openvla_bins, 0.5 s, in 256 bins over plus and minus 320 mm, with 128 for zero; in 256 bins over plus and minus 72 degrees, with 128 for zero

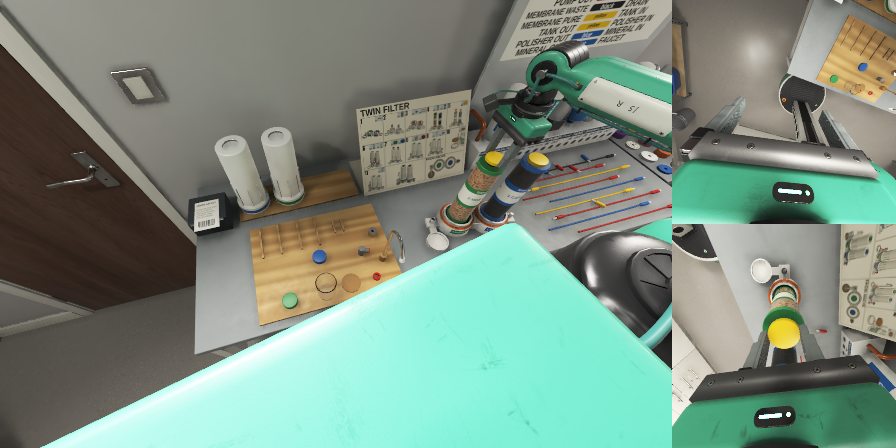R 406 -173 643, 1 56 83, -24 -81 54, 44. L -420 12 232, 0 55 84, 90 -36 24, 110. Base. Head -25 57. Camera 750, 0 -55 -84

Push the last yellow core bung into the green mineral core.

128 132 133 128 128 128 81 128 128 128 128 128 128 255 128 128 128 128 128
